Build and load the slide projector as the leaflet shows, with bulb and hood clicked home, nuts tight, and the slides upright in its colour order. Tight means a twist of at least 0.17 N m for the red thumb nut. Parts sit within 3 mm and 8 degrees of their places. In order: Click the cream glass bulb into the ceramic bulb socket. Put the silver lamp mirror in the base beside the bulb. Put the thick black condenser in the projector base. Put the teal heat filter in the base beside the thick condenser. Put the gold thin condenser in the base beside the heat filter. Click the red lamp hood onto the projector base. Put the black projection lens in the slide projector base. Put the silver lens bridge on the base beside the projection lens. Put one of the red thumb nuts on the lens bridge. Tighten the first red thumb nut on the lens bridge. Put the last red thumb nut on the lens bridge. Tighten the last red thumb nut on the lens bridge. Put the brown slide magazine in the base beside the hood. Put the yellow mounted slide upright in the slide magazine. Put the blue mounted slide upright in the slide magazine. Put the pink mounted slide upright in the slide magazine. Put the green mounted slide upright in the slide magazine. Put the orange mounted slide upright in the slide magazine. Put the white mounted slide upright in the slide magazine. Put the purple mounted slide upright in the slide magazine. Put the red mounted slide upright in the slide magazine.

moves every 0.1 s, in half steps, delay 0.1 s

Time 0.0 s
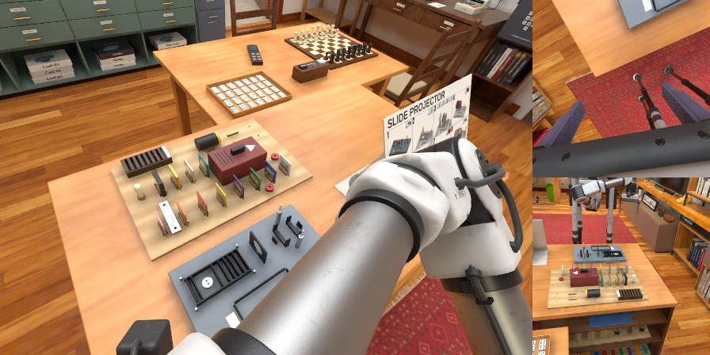C548 R489584236499600500591501542110e552552296

hold
R500496500
R500486500e500486500
R500470500e500470500
R500458500e500458500
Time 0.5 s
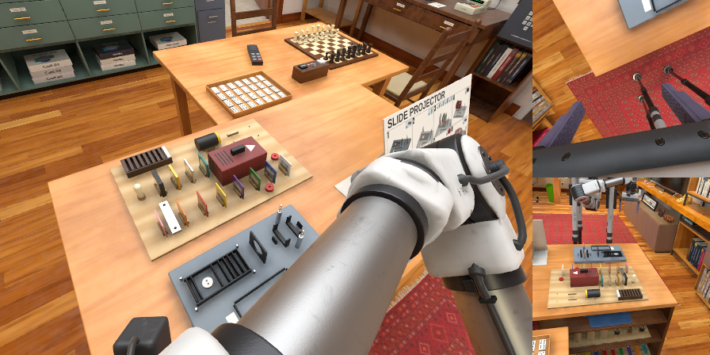C548 R489582236499600500591501542110e552551296

R500450500e500454497
R500452500e500456497
R500460500e500462500
R500462500e499462502
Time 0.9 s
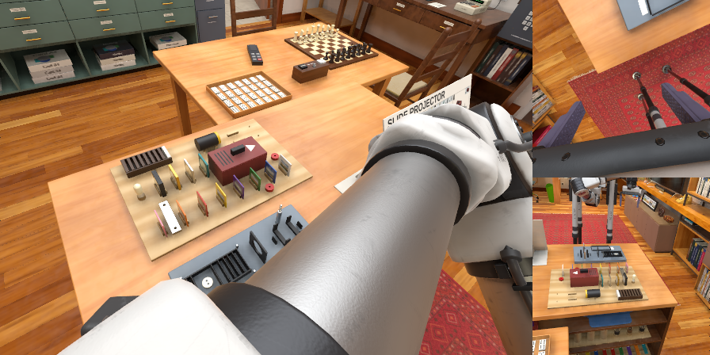C548 R489571236499600500591501542110e552542296

R500458500e500458500
R500460500e500458500
R500460500e500460500
R500462500e500460500
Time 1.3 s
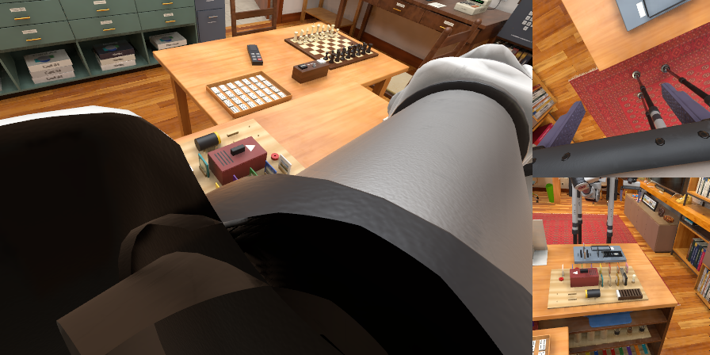C548 R489563236499600500591501542110e552533296

R500460500e500460500
R500462500e500462500
R500472500e500466503
R500486500e500478503
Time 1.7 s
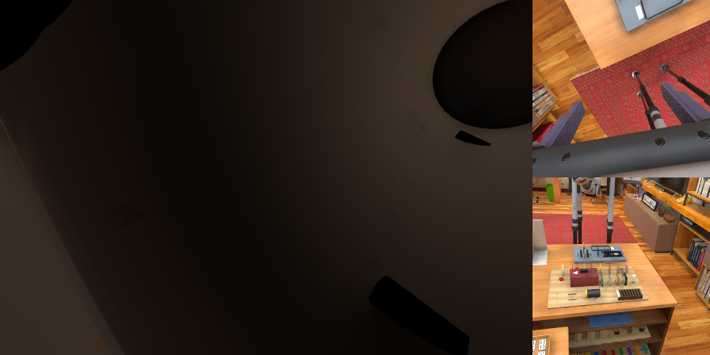C548 R489554235499600500591501542110e552524296

hold
hold
hold
hold
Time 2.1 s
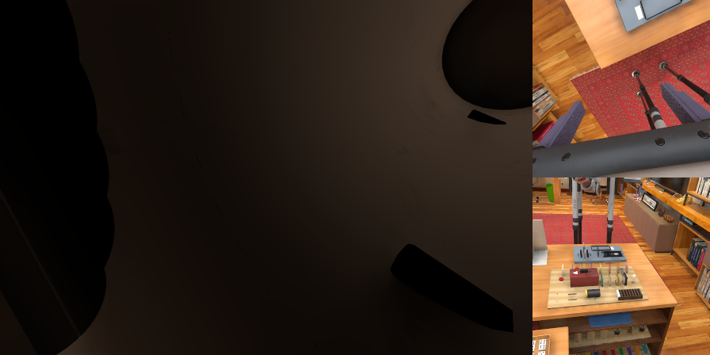C548 R489553236499600500591501542110e552522296

hold
B505503501
B517508503
B531515506
B542521509
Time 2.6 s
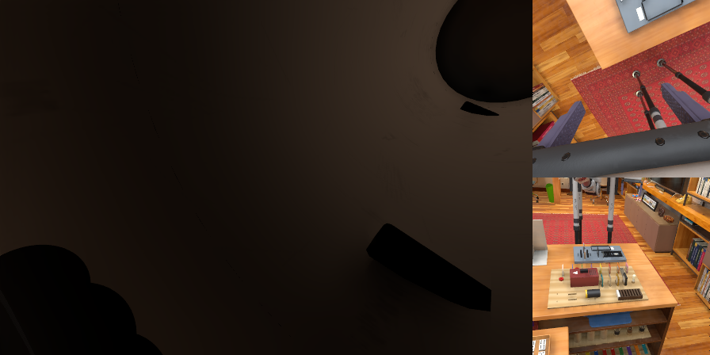C548 R487553237499600500590501543110e549521298

B547524510
B546524509
B539521508
B528515506
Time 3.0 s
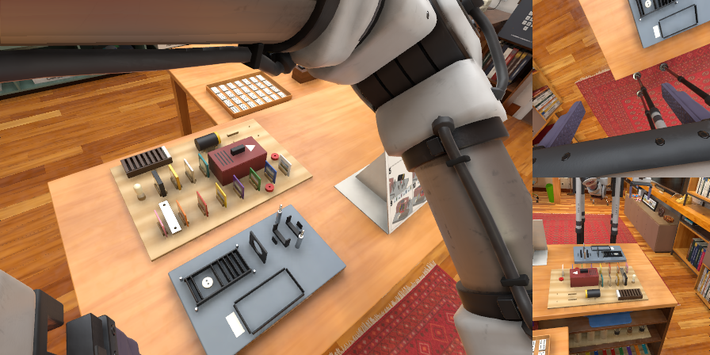C548 R467553247500600500589501545110e528521310

B514507503
hold
hold
hold
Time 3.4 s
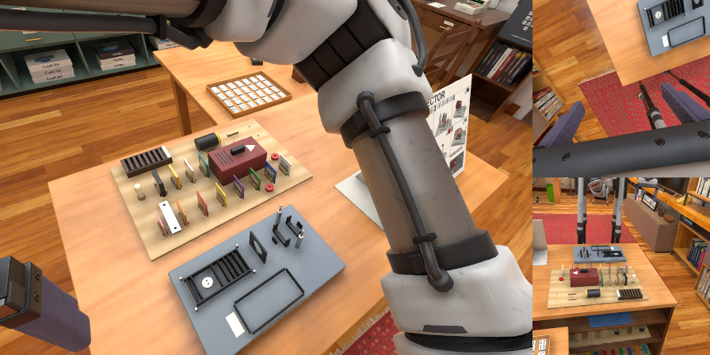C548 R459553251500600500589500546110e519522314

hold
hold
hold
R498500512
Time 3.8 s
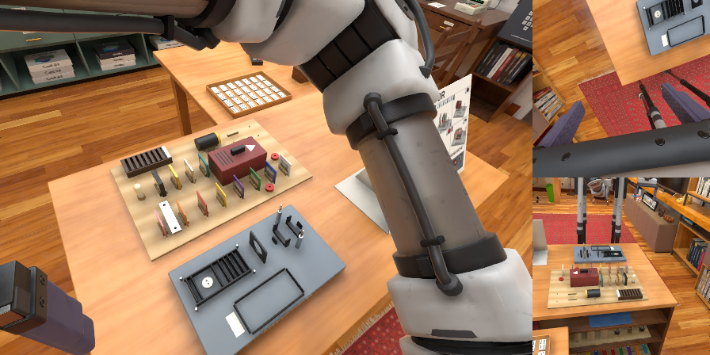C548 R459553251499600500589501546110e520521314

R493504525500502500460
R488514540500506500460
R485526553500506500460
R482538566500506500460
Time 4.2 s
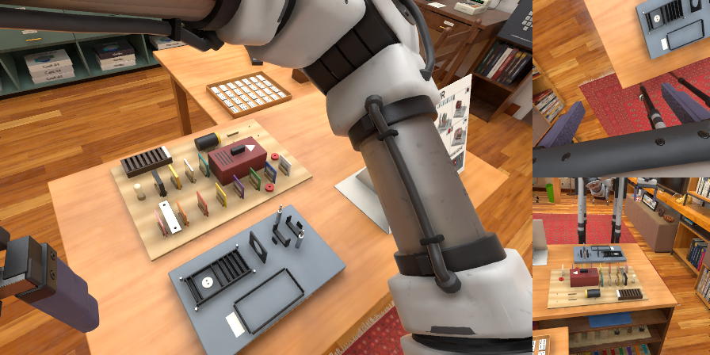C548 R458555256499600500590501544107e521523315

R479548576500508500460e529532518
R477552582500508500460e540508512
R476552586500510500464e538506510
R476552586502510501500
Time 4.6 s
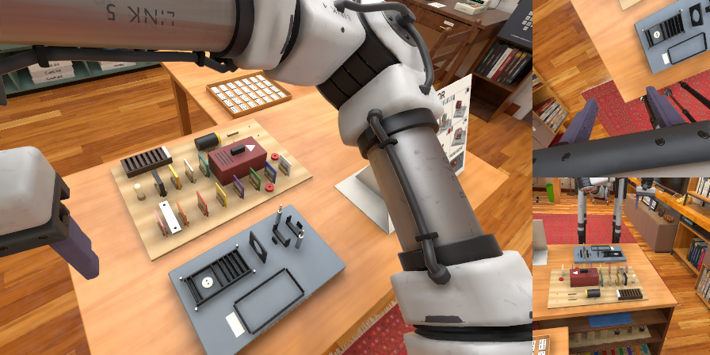C548 R453564272500600499592501539070e528529319

R476552586502508501500
R476552586500508500500
R476554586500510500500
R476554586502510501500
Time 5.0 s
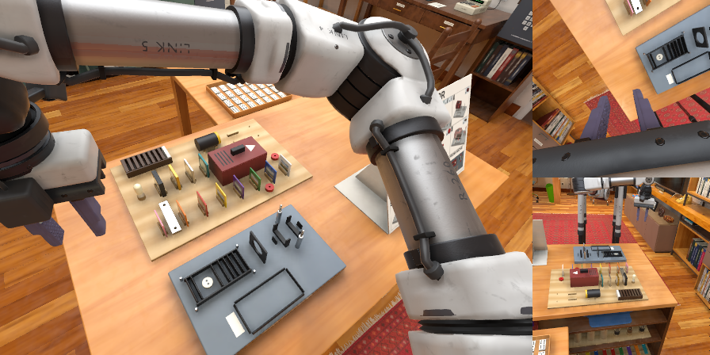C548 R448576291500600499594500533034e532535322

R474552585502508501500
R474552585502508501500
R474554585502510501500
R476554586501510498500
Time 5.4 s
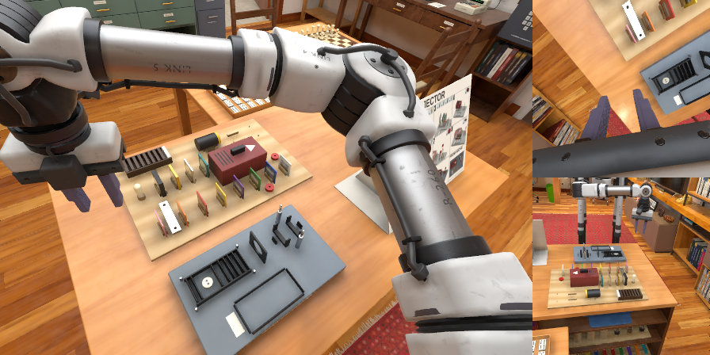C548 R443588310500600499596500526034e532542323

R474552585501508498500
R474552585502508501500
R474552585502510501500
R476552583502510501500
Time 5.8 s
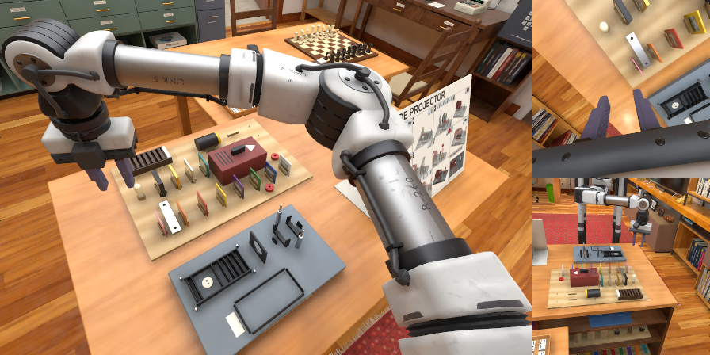C548 R438599329501600500598500520034e528548323

R475552578502508501500
R477550566502508501500
R482548550502506501500
R488546534502504501500
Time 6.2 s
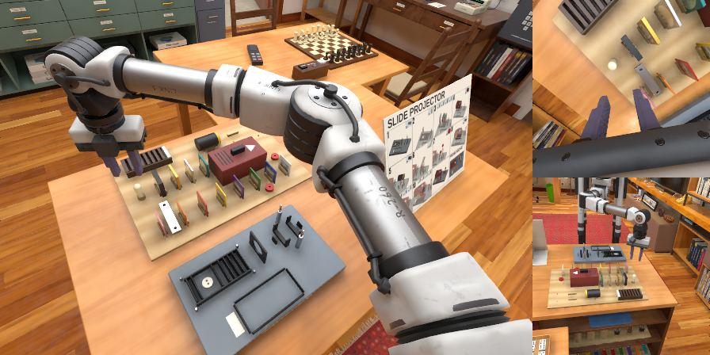C548 R433611346500600500599500513034e521554322

R492542519502504501500
R496534507
R499524502
R498512499
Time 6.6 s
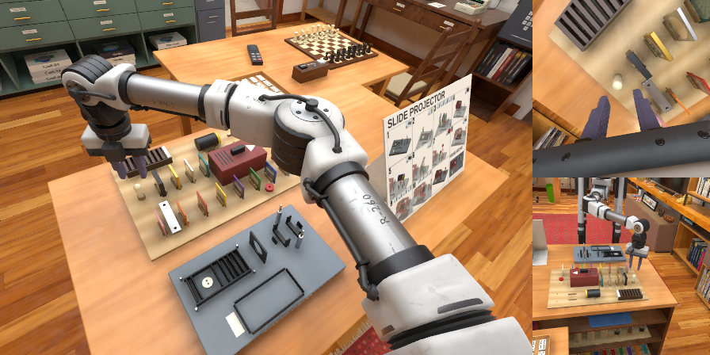C548 R432620351500600500599500510034e517559321

hold
R500500500
hold
hold
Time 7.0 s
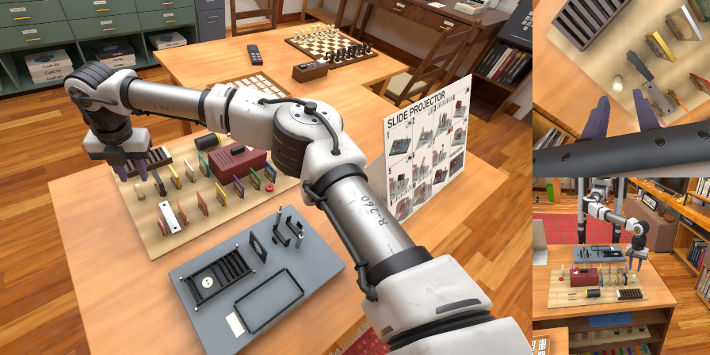C548 R431621351500600500599500510034e517559321

hold
R494510501
R492522504499502502500
R492534504
R493542502
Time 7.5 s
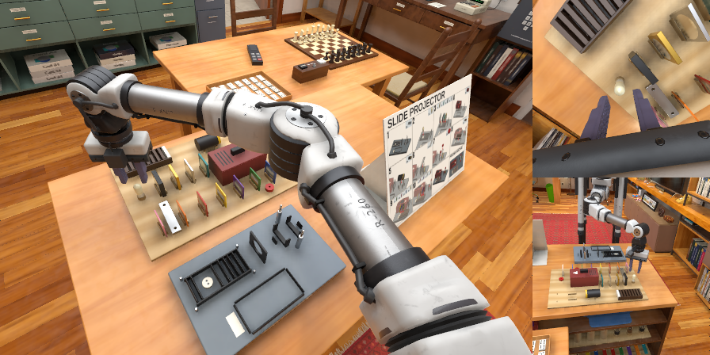C548 R430625351499600500600501509034e516561321

R497542500
R500536500500500500500
R500526500
R500518500
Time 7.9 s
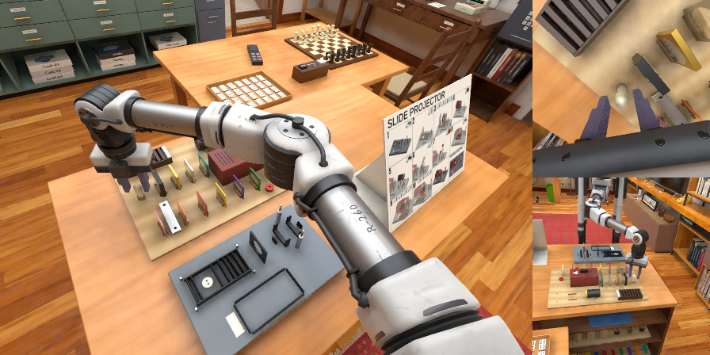C548 R430633351499600500600501509034e515565320

hold
R500502500
R500500500500500500478
hold
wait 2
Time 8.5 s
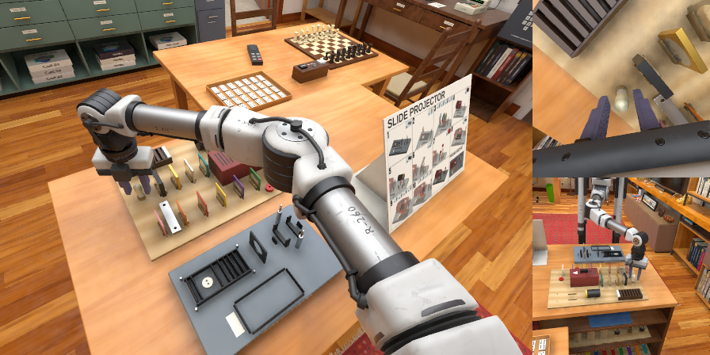C548 R430635351500600500600501509034e515566320

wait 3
R500500500500500500495
hold
hold
R500486500
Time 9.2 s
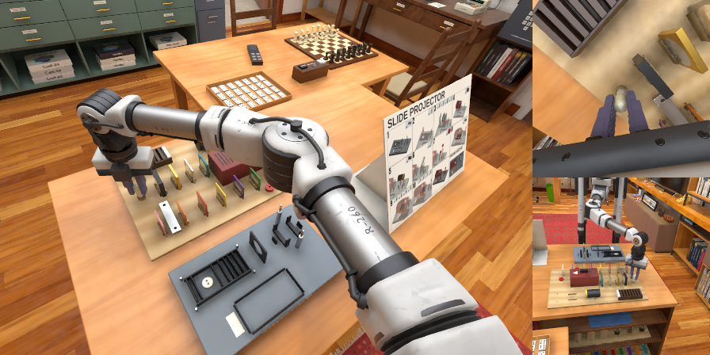C548 R430635351500600500600501509016e515566320

R500474497498500499500
R503460487497500495500
R506454471493500489500
R508452449489500486500
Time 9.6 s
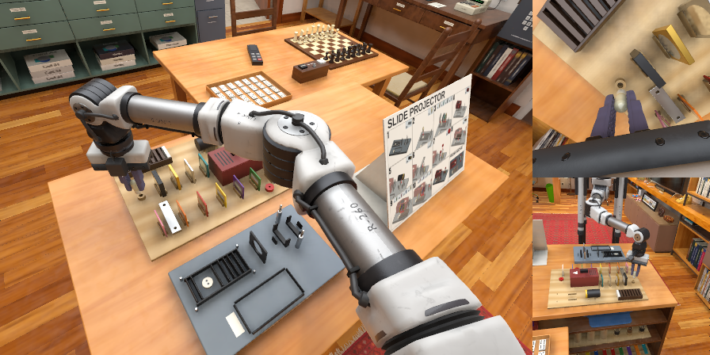C548 R430628349502600498600498509016e514563320

R510454431487500484500
R511460421488500483500
R511464421488500483500
R511468426487500484500
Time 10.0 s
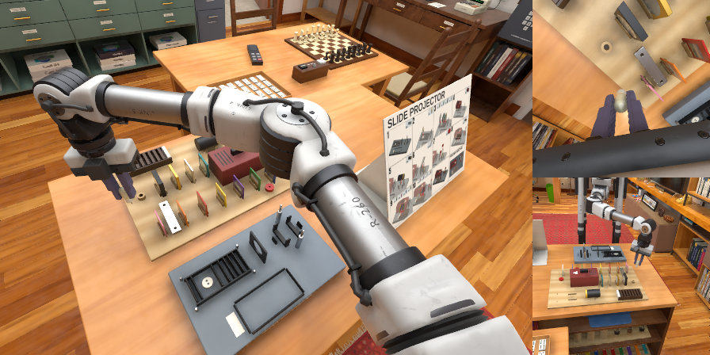C548 R432619334514599490599487510016e513559320

R509474435489500486500
R507480447492500488500
R507486457493500489500
R504496470494500492500e491486495
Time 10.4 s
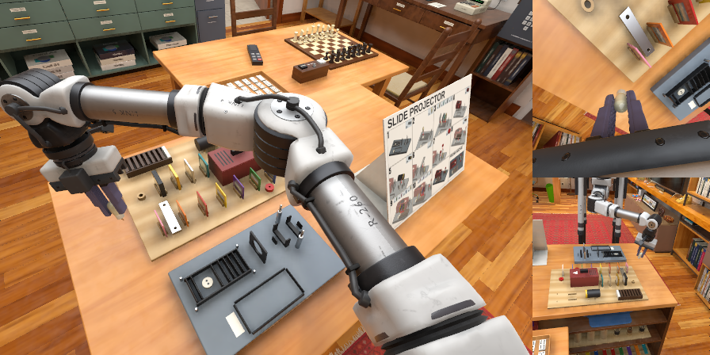C548 R434614321523596483597479511016e511556319

R502504481e494486498
R502504491498500499500e500496500
Re500496500
hold
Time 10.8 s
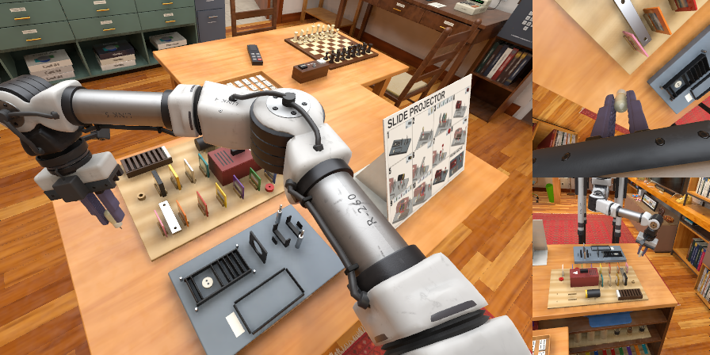C548 R435614318526595481596476512016e510555318

hold
R504488498502502501500
R514478493502506504500
R533478485505508507500
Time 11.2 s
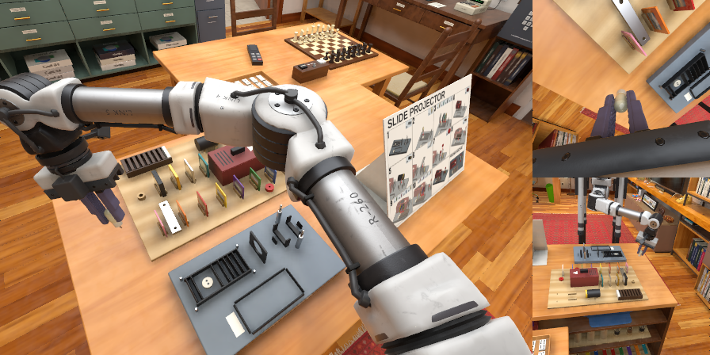C548 R435612317525595481597477511016e510553319

R552488475506510508500
R571500467508514509500
R582510463508516512500
R589514461510516513500
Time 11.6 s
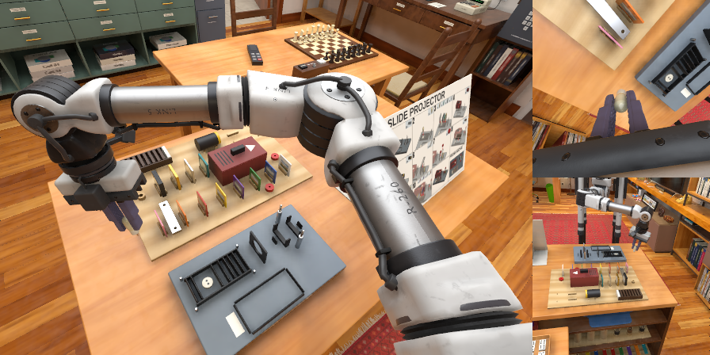C548 R448611312517597485599483501016e526550323

R591516458511518512500
R590520460511518512500
R586522462512516510500e599504496
R575524466511514509500
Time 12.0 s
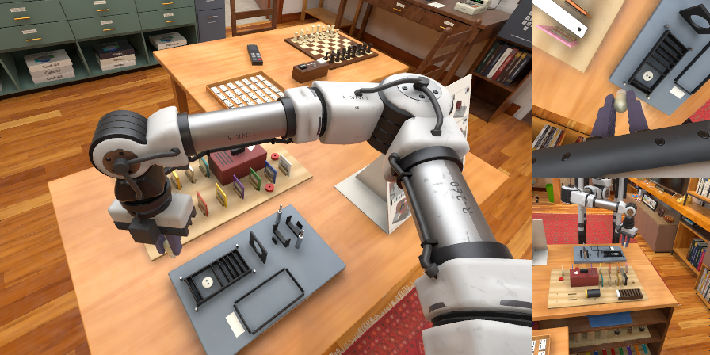C548 R467615303506600493599493487016e550549325

R562528471509512508500
R542534480508510506500
R526538487505508504500
R512532495503506503500
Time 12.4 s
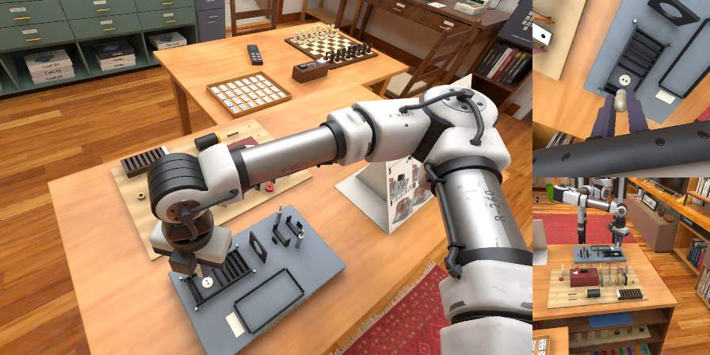C548 R479622298500600500598500478016e565551323

R504524501
R500514500
hold
hold
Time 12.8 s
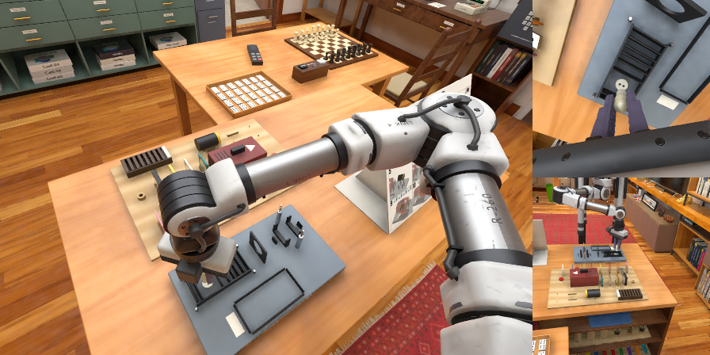C548 R480626298499600501597501476016e566553323

hold
R502500501
R503504503
R502508504
R502510504
R503510503
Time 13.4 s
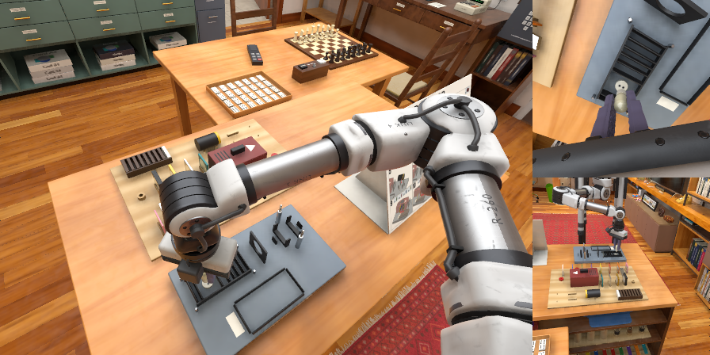C548 R480627298499600501597501476016e567554323

R502510501502498501500
R500510500
R500510500500500500500
R500510500
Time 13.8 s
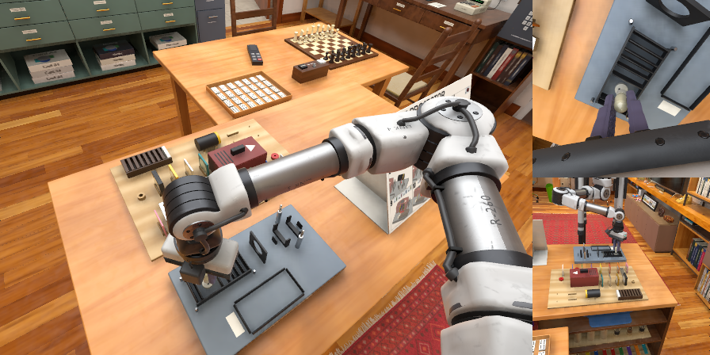C548 R480629299499600501597501477016e567555323

R500512500
R500512500
R500510500
R500508500
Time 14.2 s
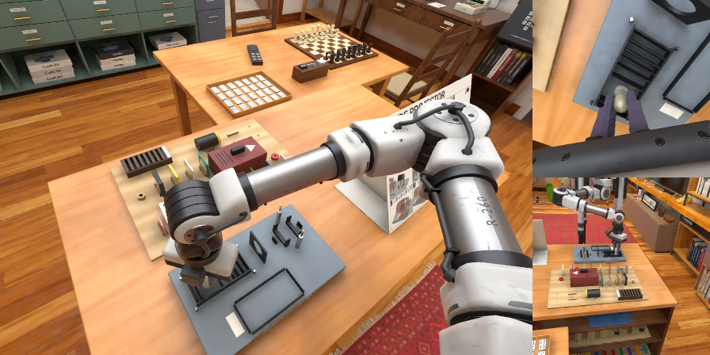C548 R480632298499600501597501477016e567556323

hold
hold
R500500500
hold
hold
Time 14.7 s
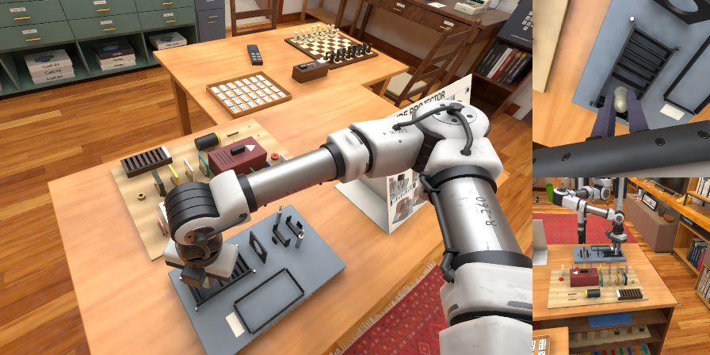C548 R480632298499600501597501477016e567556323

hold
R500500500500500500515
R500500500500500500511
hold
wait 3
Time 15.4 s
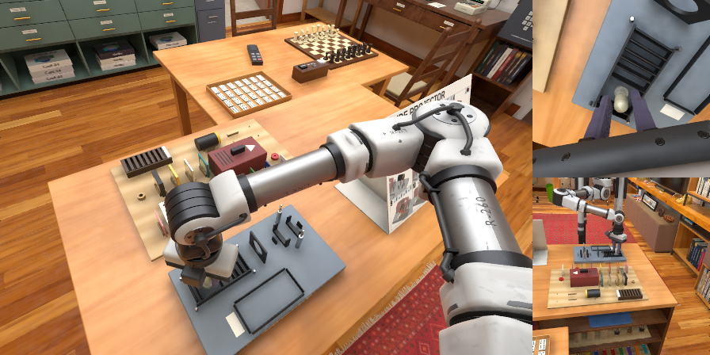C548 R480632298499600501597501477032e567556323

hold
hold
R500486500
R500472503500502500540
R497462516500506500500
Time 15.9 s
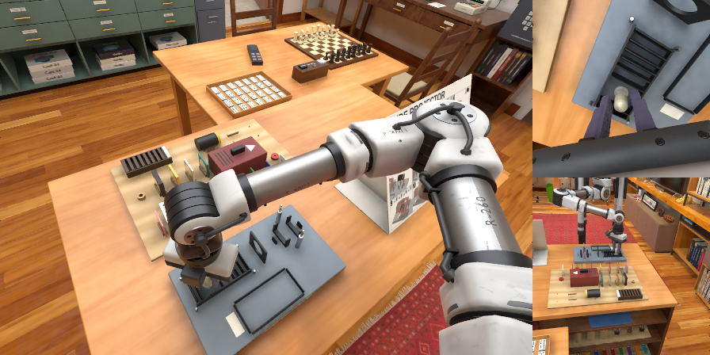C548 R480631298499600501597501477027e567556323

R491458534500510500500
R478468565500518500500
R471484590498524499500
R466492601498528499500
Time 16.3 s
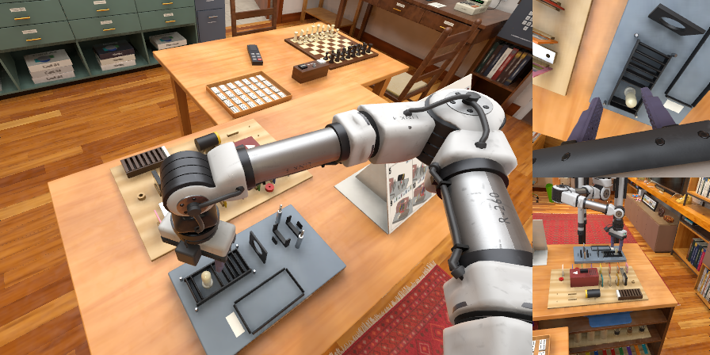C548 R478623306499600501595502469063e567552323

R465492606500528500500
R467490607501528498500
R465490606501530498500
R465490606500530500500
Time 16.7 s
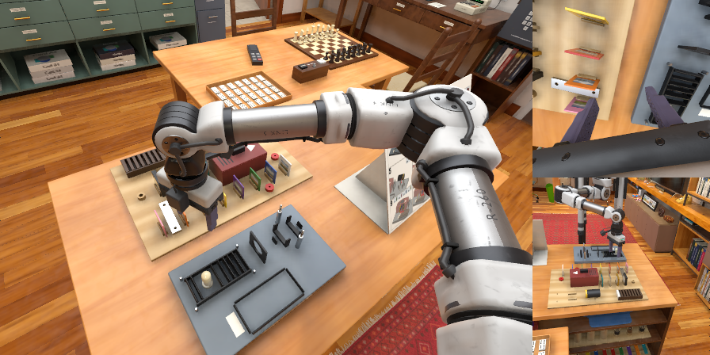C548 R471621329500600500586500450067e561551324

R465492606502528501500
R466492604502528501500
R468494603501528498500
R471500592501524498500
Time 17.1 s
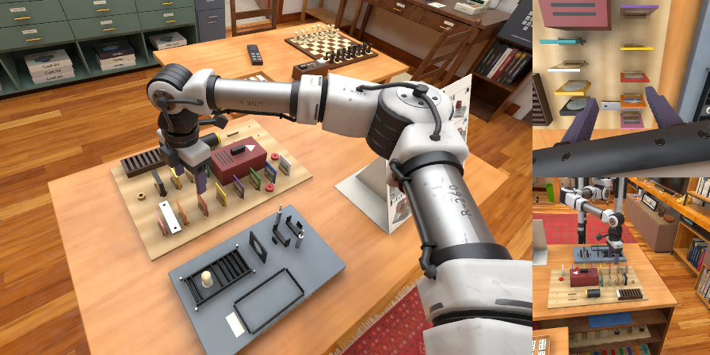C548 R463619351500600499573500432067e550552325

R474508579502522501500
R480520559502518501500
R487532538503514500500
R493534518503508500500
